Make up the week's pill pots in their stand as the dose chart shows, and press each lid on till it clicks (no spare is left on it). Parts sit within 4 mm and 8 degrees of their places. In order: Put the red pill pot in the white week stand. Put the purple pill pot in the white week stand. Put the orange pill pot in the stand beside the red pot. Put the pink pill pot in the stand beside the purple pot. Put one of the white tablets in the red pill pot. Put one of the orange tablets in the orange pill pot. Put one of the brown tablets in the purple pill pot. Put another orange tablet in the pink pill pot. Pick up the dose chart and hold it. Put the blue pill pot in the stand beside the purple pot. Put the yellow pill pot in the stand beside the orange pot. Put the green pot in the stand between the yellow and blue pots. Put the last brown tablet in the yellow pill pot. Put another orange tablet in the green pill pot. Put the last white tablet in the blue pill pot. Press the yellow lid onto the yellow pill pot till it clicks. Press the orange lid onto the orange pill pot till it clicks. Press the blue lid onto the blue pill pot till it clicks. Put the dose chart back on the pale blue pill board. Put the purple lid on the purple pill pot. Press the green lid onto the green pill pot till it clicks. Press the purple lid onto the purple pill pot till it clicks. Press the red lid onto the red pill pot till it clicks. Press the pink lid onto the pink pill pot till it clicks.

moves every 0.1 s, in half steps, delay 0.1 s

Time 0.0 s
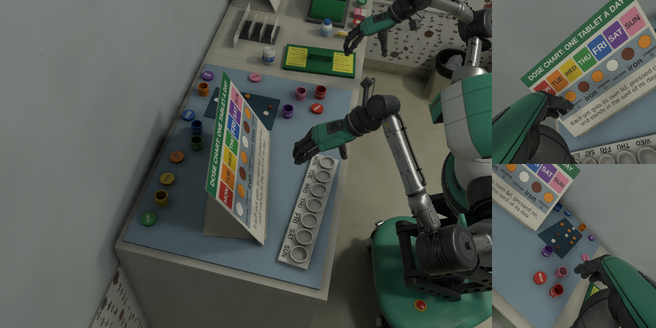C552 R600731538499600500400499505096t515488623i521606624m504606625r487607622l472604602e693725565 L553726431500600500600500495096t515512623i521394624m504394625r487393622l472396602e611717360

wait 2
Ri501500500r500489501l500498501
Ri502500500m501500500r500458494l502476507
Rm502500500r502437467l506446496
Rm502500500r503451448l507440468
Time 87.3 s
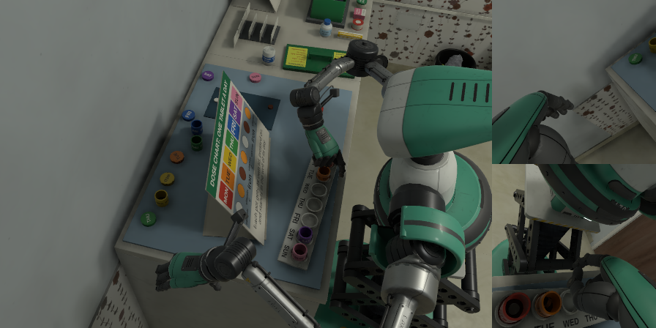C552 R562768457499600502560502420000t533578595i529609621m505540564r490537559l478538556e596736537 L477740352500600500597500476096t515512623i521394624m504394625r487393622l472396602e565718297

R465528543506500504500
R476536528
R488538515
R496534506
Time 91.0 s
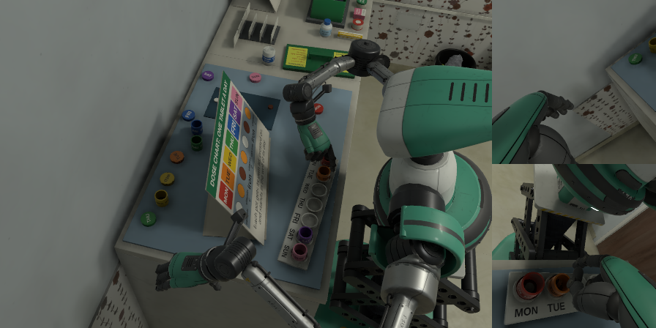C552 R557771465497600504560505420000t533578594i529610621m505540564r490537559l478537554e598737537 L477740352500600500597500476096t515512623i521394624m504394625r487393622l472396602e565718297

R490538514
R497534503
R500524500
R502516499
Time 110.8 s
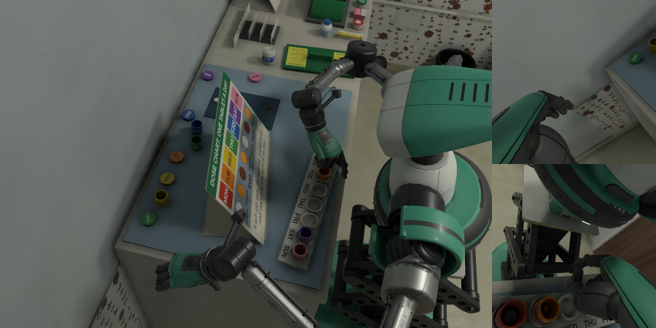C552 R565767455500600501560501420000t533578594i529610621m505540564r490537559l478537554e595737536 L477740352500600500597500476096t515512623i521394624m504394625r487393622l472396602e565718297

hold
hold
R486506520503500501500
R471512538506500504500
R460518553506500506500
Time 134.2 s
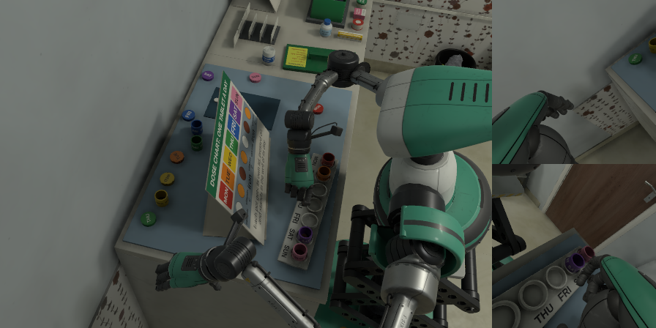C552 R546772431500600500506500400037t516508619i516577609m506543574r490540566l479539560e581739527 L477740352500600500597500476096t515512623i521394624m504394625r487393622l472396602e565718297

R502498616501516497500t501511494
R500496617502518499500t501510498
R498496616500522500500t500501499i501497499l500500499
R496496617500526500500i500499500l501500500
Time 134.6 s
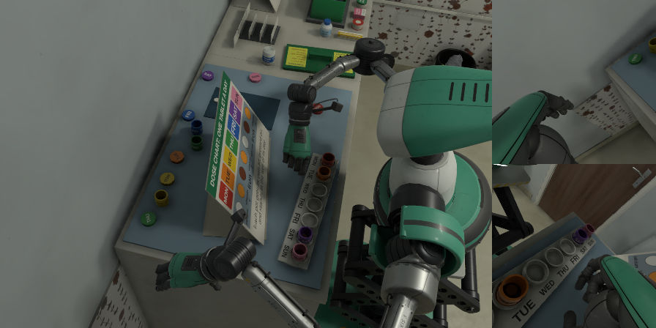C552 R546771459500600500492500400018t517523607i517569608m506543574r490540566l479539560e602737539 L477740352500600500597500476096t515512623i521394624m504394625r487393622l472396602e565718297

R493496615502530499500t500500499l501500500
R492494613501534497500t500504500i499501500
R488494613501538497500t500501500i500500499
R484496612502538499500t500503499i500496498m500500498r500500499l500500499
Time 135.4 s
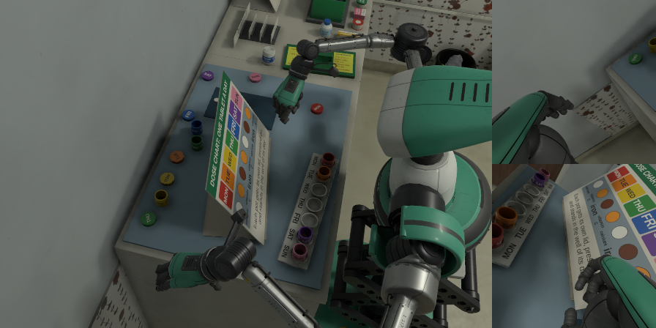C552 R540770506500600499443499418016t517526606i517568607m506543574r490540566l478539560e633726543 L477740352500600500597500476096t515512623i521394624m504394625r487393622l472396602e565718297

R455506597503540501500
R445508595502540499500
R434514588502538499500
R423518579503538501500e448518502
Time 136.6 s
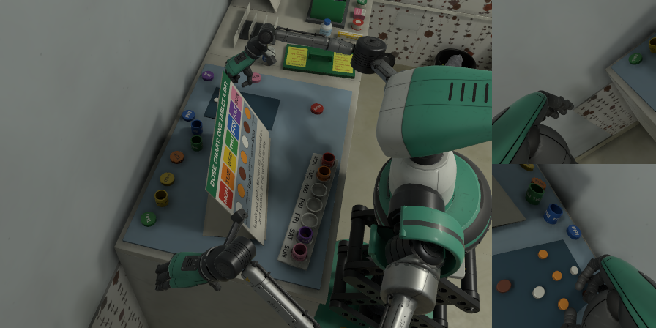C552 R499780547501600499405501469016t517526606i517569607m506543574r490540566l479539560e602735539 L477740352500600500597500476096t515512623i521394624m504394625r487393622l472396602e565718297

hold
hold
hold
hold
R502520499503500501500
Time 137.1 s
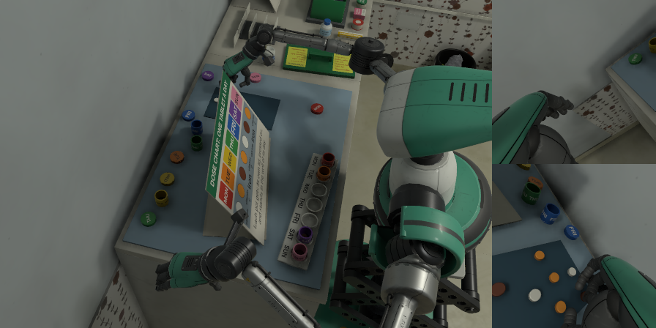C552 R498780547500600499404500470016t517526606i517569607m506543574r490540566l479539560e601736538 L477740352500600500597500476096t515512623i521394624m504394625r487393622l472396602e565718297

R504542501
R504546501
R501536502t500503500i500498501e497504499
R500522500t500505500i500496501
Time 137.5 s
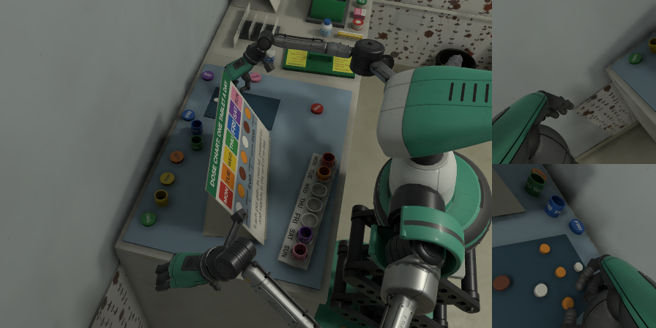C552 R498787547500600501404500470016t517526606i517569607m506543574r490540566l479539560e602738538 L477740352500600500597500476096t515512623i521394624m504394625r487393622l472396602e565718297

R500510500i501495500
Ri501494500
Ri501495500
Rt500501500i500495500
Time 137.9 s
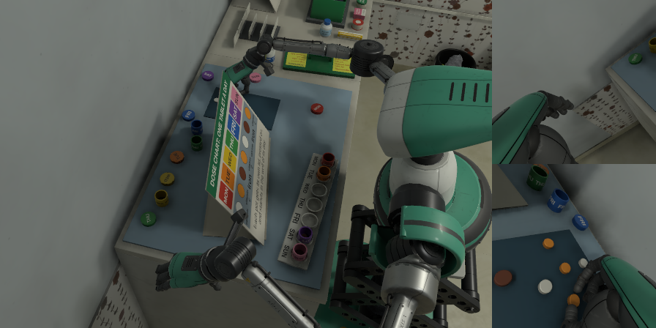C552 R498790548500600501404500470008t518530607i518563608m506543574r490540566l479539560e602738538 L477740352500600500597500476096t515512623i521394624m504394625r487393622l472396602e565718297

Rt500502500i500495500
Rt500503500i500495500
Rt500501498i500498498m500500499r500500499
Rt501505497i501495496m500500497r500500497l500501498
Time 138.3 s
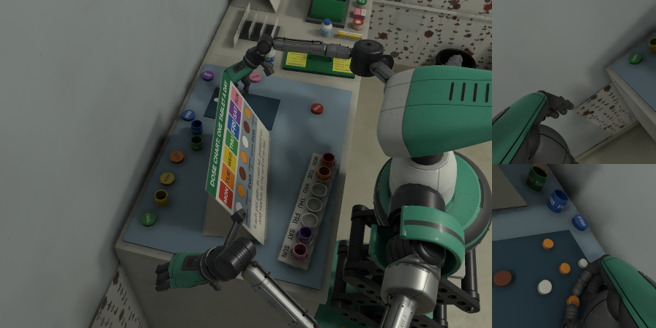C552 R498790547500600501404500470006t517531607i518559609m506543574r490540566l479539560e602738538 L477740352500600500597500476096t515512623i521394624m504394625r487393622l472396602e565718297

Rt501509495i502492494l500500497
Ri502491495m500500497r500500497l501500497
Rt500510495i502489495m500500497r500500497l501501498
R501496497m500500497r500500497l501501498
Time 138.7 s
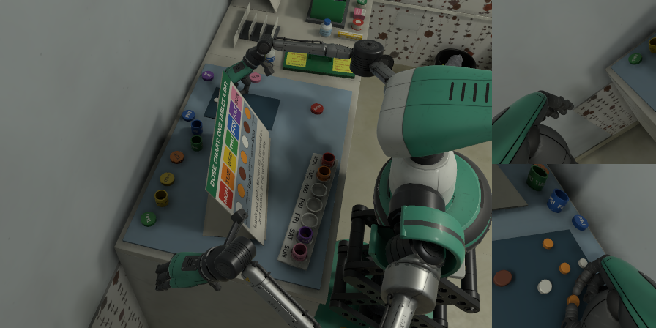C552 R498790548500600501404500470005t518532607i518560608m507543572r490540564l479539557e602738538 L477740352500600500597500476096t515512623i521394624m504394625r487393622l472396602e565718297

R502476499m500500497r500500497l500500498
R501452497500498500500m500500497r500500497l500500498
R512430487500490500500
R528424471500484500500m500500497r500501498l500501498
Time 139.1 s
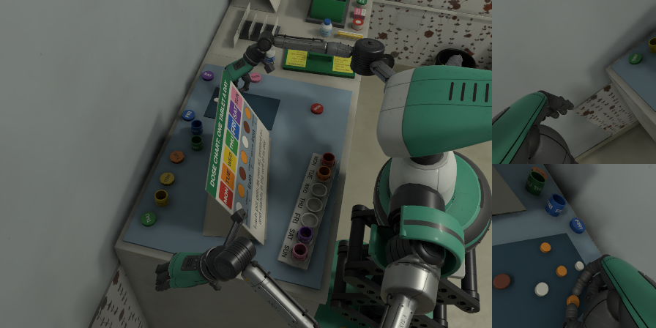C552 R498785547500600501405500470005t518532607i518560609m507543567r490540560l479540554e602736539 L477740352500600500597500476096t515512623i521394624m504394625r487393622l472396602e565718297

R549440448500478500500
R568470429500474500500
R577488419499472498500m500501498r499501498l500501499
R578494416497470499500
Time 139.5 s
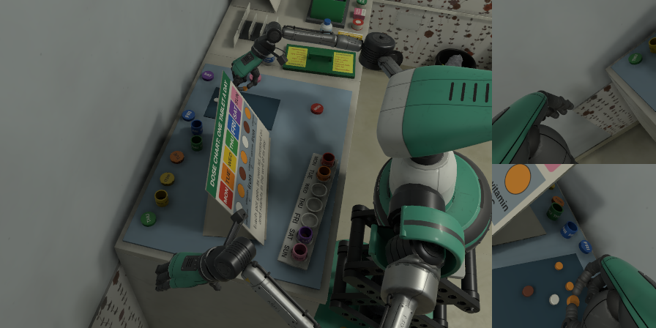C552 R507773537499600501410500456005t517532607i518559609m507543564r490541558l479541552e611733542 L477740352500600500597500476096t515512623i521394624m504394625r487393622l472396602e565718297

R577498414497470499500
R575498415497470499500r500502499l500500499
R575500413497470499500
R572504412497472499500
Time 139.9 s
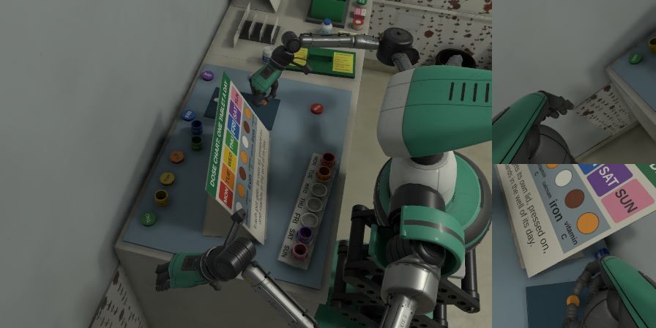C552 R521773522499600502420500440006t517532607i518559609m507544563r490541556l478542551e624730543 L477740352500600500597500476096t515512623i521394624m504394625r487393622l472396602e565718297

R570506411497474499500
R564508406499476496500
R551506401499478498500
R536502393497480499500
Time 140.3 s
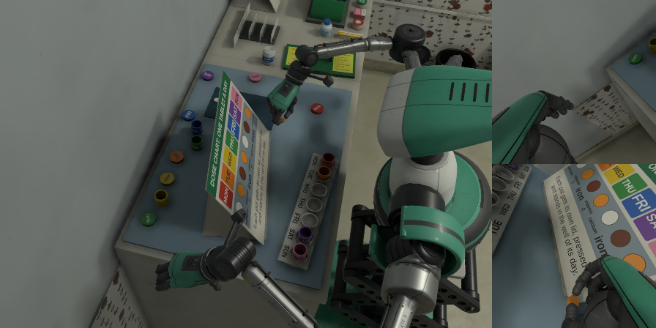C552 R537774501499600501434500425006t517532607i518559609m507544563r490543556l478542551e632726543 L477740352500600500597500476096t515512623i521394624m504394625r487393622l472396602e565718297

R508500393497482499500e449518501
R482500392499484498500
R469500392500486500500
R471500391498486501500
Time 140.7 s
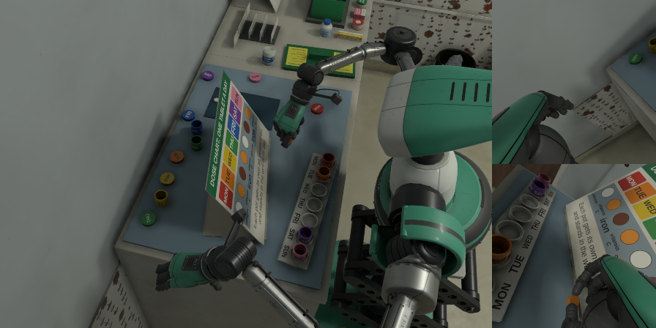C552 R541774481499600501444500417006t517532607i518559609m507544563r490543556l478542551e622730543 L477740352500600500597500476096t515512623i521394624m504394625r487393622l472396602e565718297

R479498390498484501500
R487498390500484500500e401524468
R496498389500482500500e405518462
R502498389498480501500e410516456
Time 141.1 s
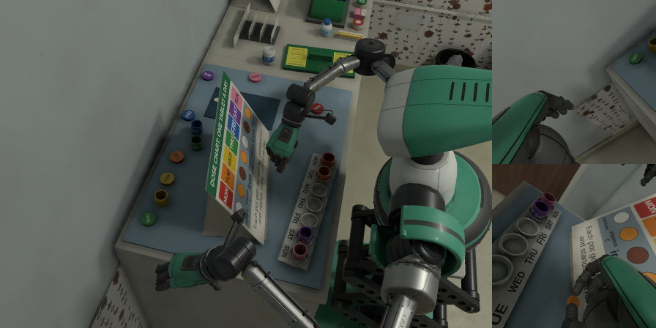C552 R535774455500600501455501411006t517532607i518559609m507544563r490543556l478542551e600737538 L477740352500600500597500476096t515512623i521394624m504394625r487393622l472396602e565718297

R506498389498480501500
R508496388499478503500
R513492389499476503500
R515492390498478501500
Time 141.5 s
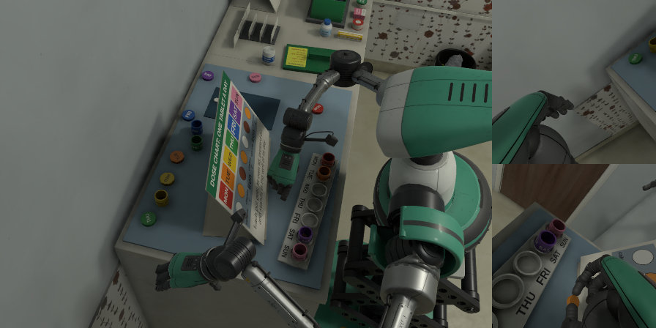C552 R535774434501600500467501406006t517532607i518559609m507544563r490543556l478542551e581741527 L477740352500600500597500476096t515512623i521394624m504394625r487393622l472396602e565719297

R515490390498478501500
R516490392500478500500e436494417
R518492398500482500500e445490420
R516490409498486501500
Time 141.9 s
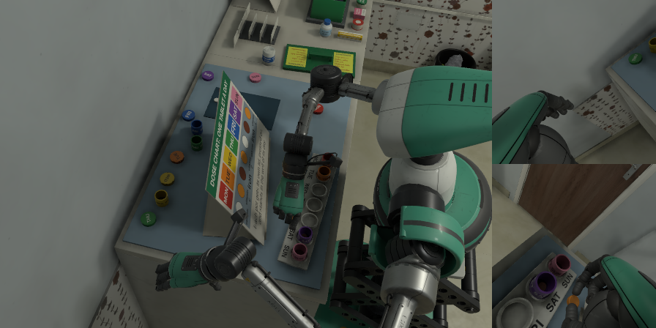C552 R539772408500600501485501401006t517532607i518559609m507544563r490543556l478542551e565741510 L477740352500600500597500476096t515512623i521394624m504394625r487393622l472396602e565718297

R515492424498488501500
R510494441498490501500
R505496466
R502498489
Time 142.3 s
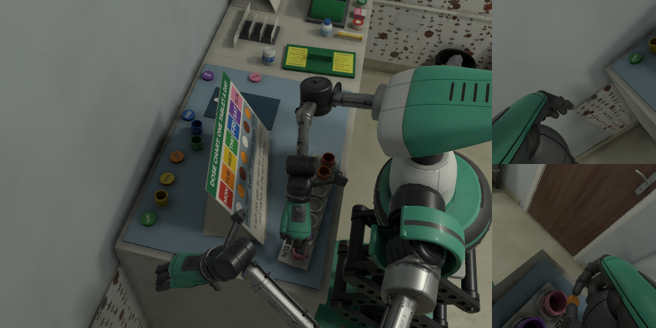C552 R542771391500600501495501400006t517532607i518559609m507544563r490543556l478542551e558740495 L477740352500600500597500476096t515512623i521394624m504394625r487393622l472396602e565718297

hold
hold
R507518508
R513538512499500503500
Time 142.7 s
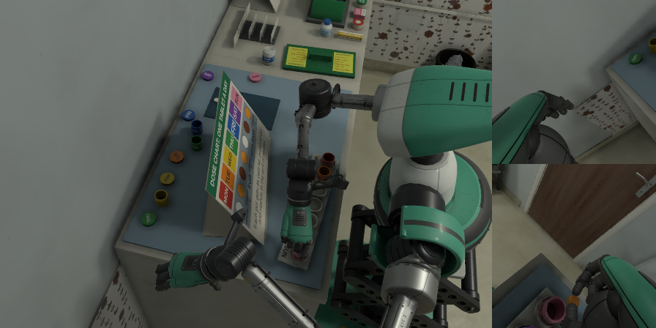C552 R542771390500600500495500400006t517532607i518559609m507544563r490543556l478542551e557740494 L477740352500600500597500476096t515512623i521394624m504394625r487393622l472396602e565718297

R510542511
R504532505
R500522500
Rt501507496i502492496
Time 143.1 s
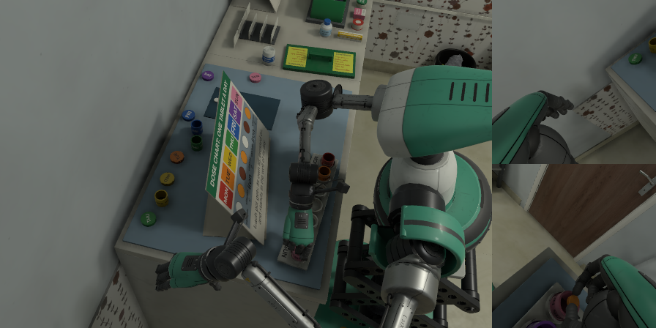C552 R544778392499600500495500400006t517532607i518559609m507544563r490543556l478542551e559744497 L477740352500600500597500476096t515512623i521394624m504394625r487393622l472396602e565718297

R500502500t500503499i500497499
Rt500499500i500501500
Rt500498500
Rt500497500i500503500
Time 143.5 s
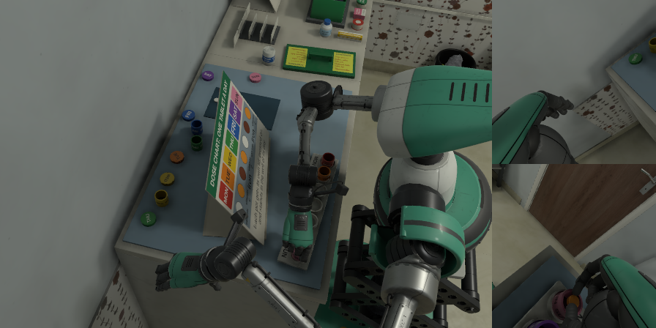C552 R543780392499600500495500400006t518531607i518560609m507544563r490543556l478542551e560745497 L477740352500600500597500476096t515512623i521394624m504394625r487393622l472396602e565718297

Rt500495500i499507499m500499504r500499502l500499501
Rt500494499i499508499m500499507r500498506l501498505
Rt500497499m500499508r500499505l501499504
Rm500500506r500499503l500500504
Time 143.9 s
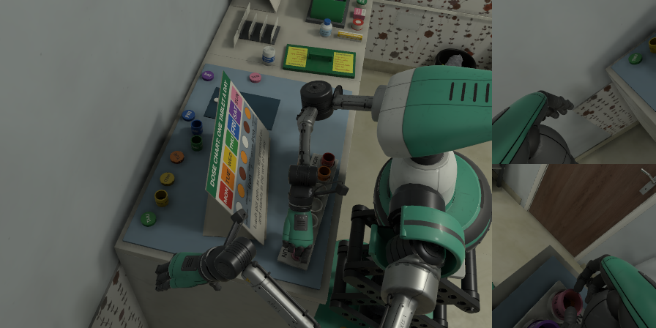C552 R543780392499600500495500400014t518526607i518566608m507543567r490542558l478540552e560745497 L477740352500600500597500476096t515512623i521394624m504394625r487393622l472396602e565718297

Rm500500504r500498504l500499504
R500494500l501499504
R497472499m500500502r500499503
R494448496
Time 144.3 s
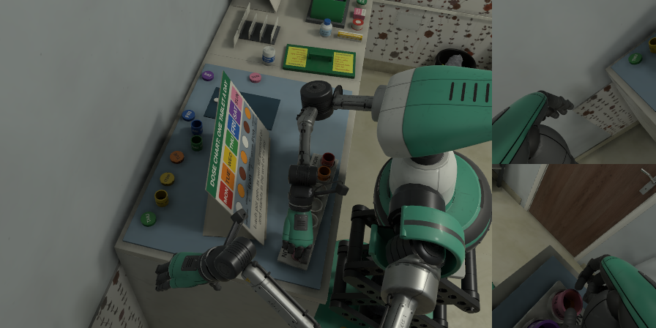C552 R543779392499600500495500400016t518525606i517569608m507543573r490539564l478539558e560745497 L477740352500600500597500476096t515512623i521394624m504394625r487393622l472396602e565718297

R488438490r500501501l500500501
R484444485r500501501e484466478
R489466487
hold
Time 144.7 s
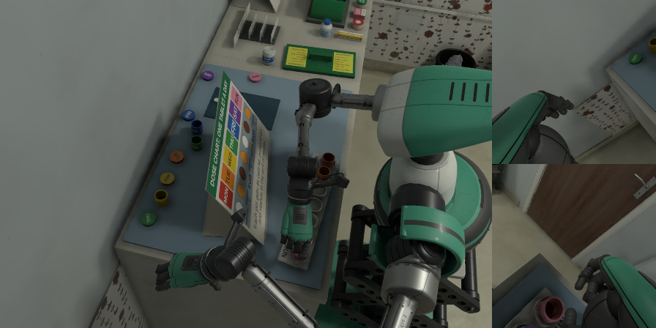C552 R542769390499600500495500400016t518525606i517569608m507543574r490540565l479539559e557739494 L477740352500600500597500476096t515512623i521394624m504394625r487393622l472396602e565718297

hold
hold
R486494490
R473488480
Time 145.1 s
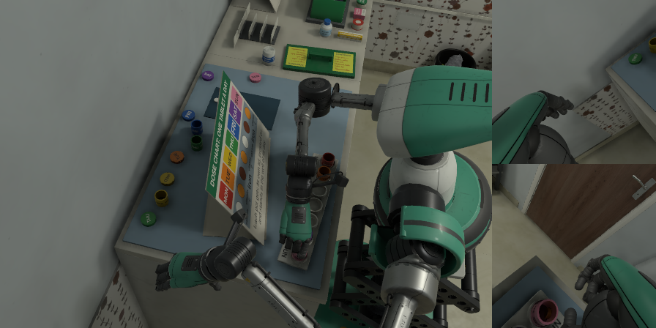C552 R540767389499600500495500400016t518525606i517569608m507543574r490540566l479539560e556738493 L477740352500600500597500476096t515512623i521394624m504394625r487393622l472396602e565718297

R470486475
R472488476
R475488479
R481490483
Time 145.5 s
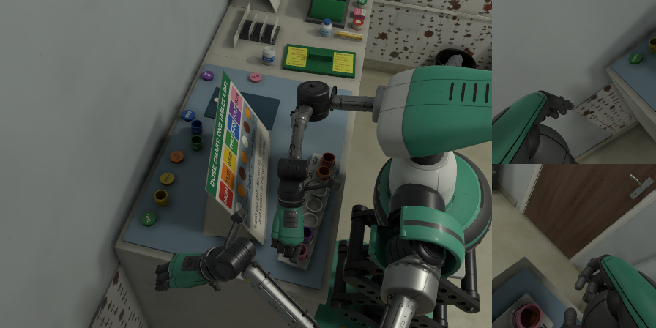C552 R535764384499600500495500400016t518525606i517569608m507543574r490540566l479539560e554736487 L477740352500600500597500476096t515512623i521394624m504394625r487393622l472396602e565718297

R488494491
hold
hold
R501498502500500500500
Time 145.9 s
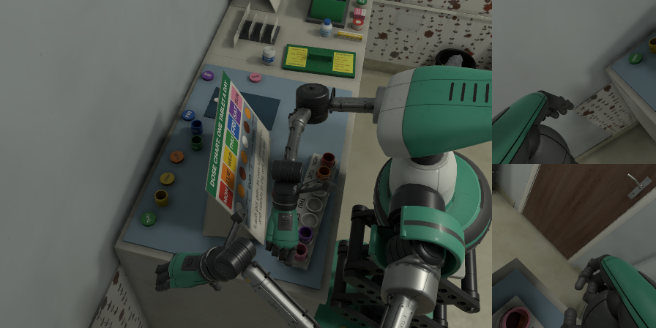C552 R532763382499600500495500400016t518525606i517569608m507543574r490540566l479539560e554735484 L477740352500600500597500476096t515512623i521394624m504394625r487393622l472396602e565718297

hold
Rt513507502i499507503m499500506r500500501
R502500499t535523501i500531509m498511531r499500517l500499504
Rt545541490i504556501m497554550r496527548l497508529
Rt534554476i507557490m498597527r493578546l487542544
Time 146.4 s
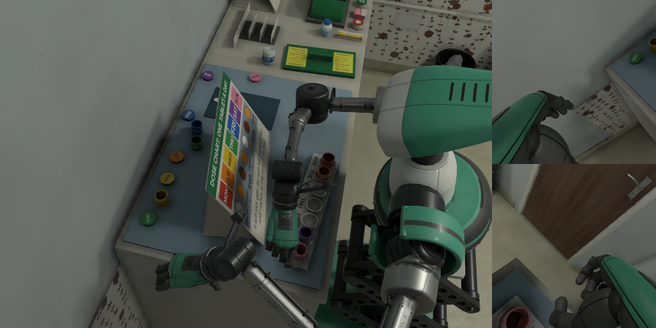C552 R532763382499600500495500400015t543539609i516590616m505547598r490539578l479538563e554735484 L477740352500600500597500476096t515512623i521394624m504394625r487393622l472396602e565718297

Rt507555467i509540481m500595492r494597513l478576523
Rt489539475i506514490r496573482l484572494
Rt491518488i504507493m501511492r500522488l494535486
Rt494504500i502499501m500493506r500503498l500509493
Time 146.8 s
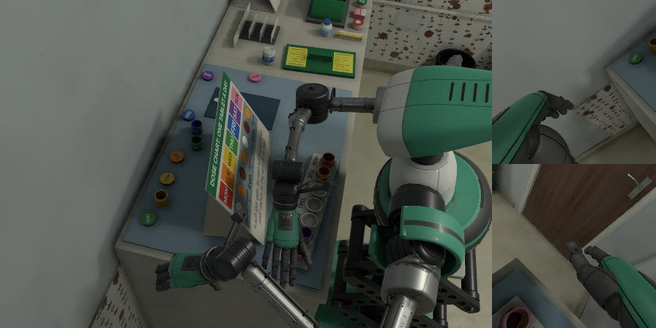C552 R532763382499600500495500400030t561600576i526640601m504651605r483638604l459615593e554735484 L477740352500600500597500476096t515512623i521394624m504394625r487393622l472396602e565718297

Rt496492510i502493507m500446521r501477514l501495504
Rt488485516i502479517m501403496r505425508l507461514
Rt480481515i502475517m501408454r507404469l516426494
Rt480486508m500450443r505432444l517432460
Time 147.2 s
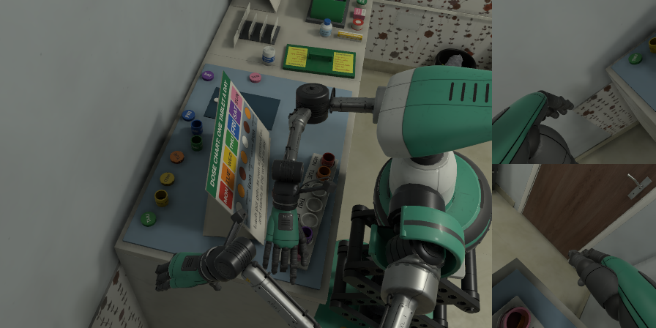C552 R532763382499600500495500400000t550591589i529627612m506566618r487581619l461589604e554735484 L477740352500600500597500476096t515512623i521394624m504394625r487393622l472396602e565718297

Rt486491504i500491505r502477453l520468454
Rt493497501i499494503l505496473
Rt499497501m500500494r500500496l500500492
R501500504m500501495r500500498l500500497
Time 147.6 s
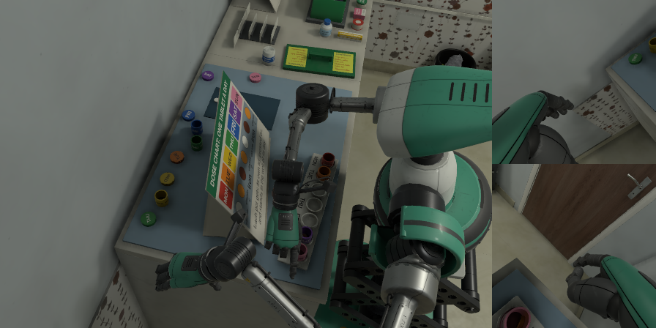C552 R532763382499600500495500400000t532580595i529611621m506539569r490536564l478537558e554735484 L477740352500600500597500476096t515512623i521394624m504394625r487393622l472396602e565718297

R506506521502500499500t501498500r500502495l500500497
R511514541504500499500t500499500r500500498l500500498
R516522562508500499500r500500498
R520526573510500498500r500501499
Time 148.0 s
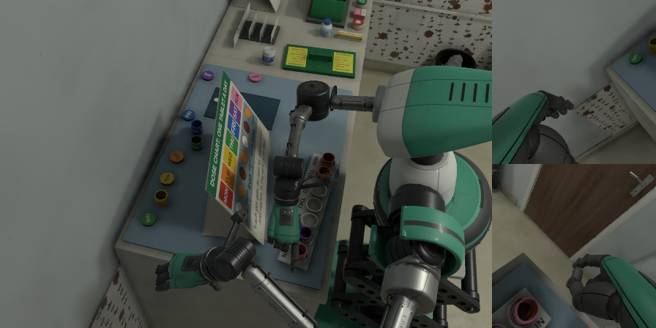C552 R533765388500600502495502400000t533578595i528610621m506540564r490537560l478537555e555736488 L477740352500600500597500476096t515512623i521394624m504394625r487393622l472396602e565718297

R521528575508500499500r500501499e525506563
R521528569r500501499e527506563
R517532553504500499500e526512548
R511536536
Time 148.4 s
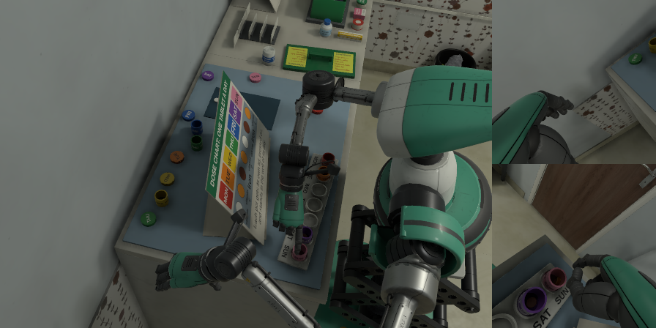C552 R538771403500600506495506400000t533578595i528610621m506540564r490538559l478537555e560738501 L477740352500600500597500476096t515512623i521394624m504394625r487393622l472396602e565718297

R504536518
R502534506
R500524500
R500514500
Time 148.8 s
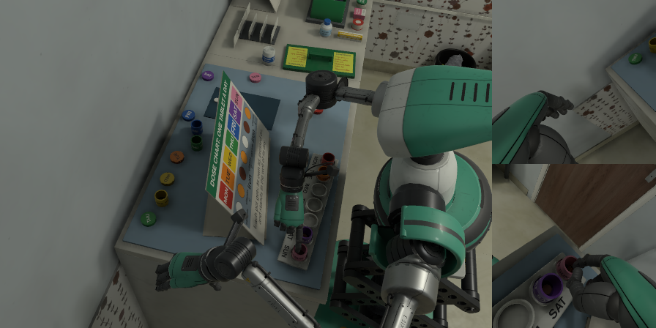C552 R539778407500600507495507400000t533578595i528610621m506540564r490538559l478537555e563742506 L477740352500600500597500476096t515512623i521394624m504394625r487393622l472396602e565718297

R502508499
hold
R503500501
R505500502
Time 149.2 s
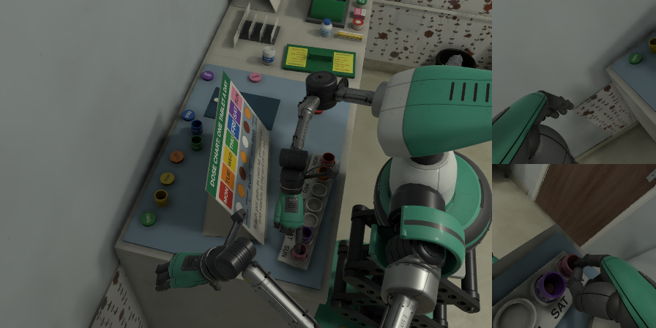C552 R539780407500600507495507400000t533578595i528610621m506540564r490538559l478537555e564743506 L477740352500600500597500476096t515512623i521394624m504394625r487393622l472396602e565718297

R507500502
R509500501i501500500
R507500502
R507500502
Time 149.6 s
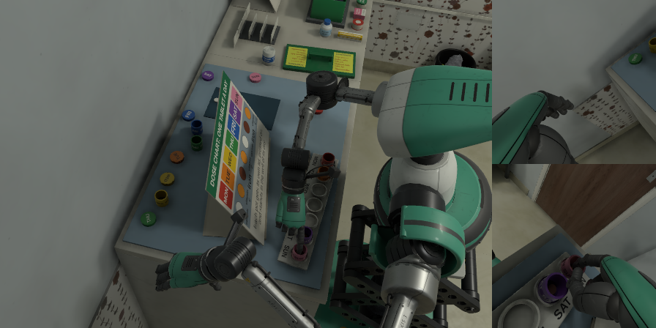C552 R540780407500600507495507400000t533578595i529610621m506540564r490538559l478537555e564743506 L477740352500600500597500476096t515512623i521394624m504394625r487393622l472396602e565718297

R507502502
R507502502
R503502501i499500500
R500504500
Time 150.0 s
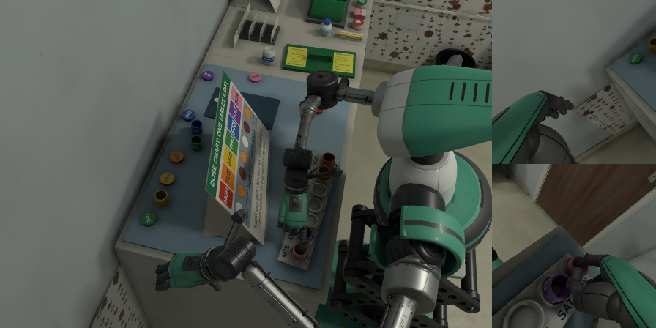C552 R542780407500600507495507400000t533578595i529610621m506540564r490538559l478537555e564743507 L477740352500600500597500476096t515512623i521394624m504394625r487393622l472396602e565718297

hold
R498502501
R498496501
R500486500
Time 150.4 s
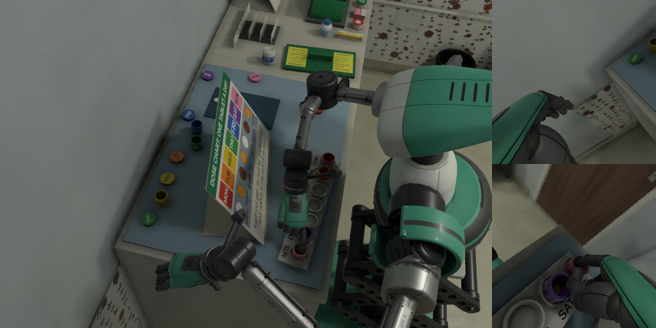C552 R541781407500600507495507400000t533578595i529610621m506540564r490538559l478537555e565744507 L477740352500600500597500476096t515512623i521394624m504394625r487393622l472396602e565718297

R500466500
R498448494
R488444468
R479452442498500501500
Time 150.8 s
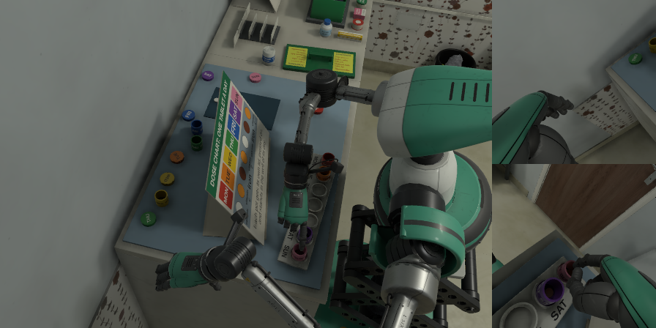C552 R541773407500600507495507400000t533578595i529610621m506540564r490538559l478537555e563741506 L477740352500600500597500476096t515512623i521394624m504394625r487393622l472396602e565718297

R473464427496500499500e464478436
R473472425492500501500e471482438
R475478432492500501500
R479482444492500503500
